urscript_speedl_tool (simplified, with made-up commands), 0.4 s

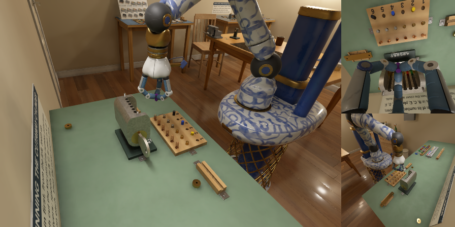R -25 343 575, 1 100 1, -17 1 -99, 6, tips 0 -11 132, 10 6 131, -9 6 132. Base. Camera 514, 4 58 82, 100 -7 0

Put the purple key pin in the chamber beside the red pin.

speedl(in_tool([-0.128, 0.125, -0.044, 0.00, 0.01, 0.03]), a=5)
rq_move(255)
set_thumb([0.000, 0.000, 0.000])
set_index([0.000, 0.000, 0.000])
set_middle([0.000, 0.000, 0.000])
set_base([0.000, 0.000, 0.000])
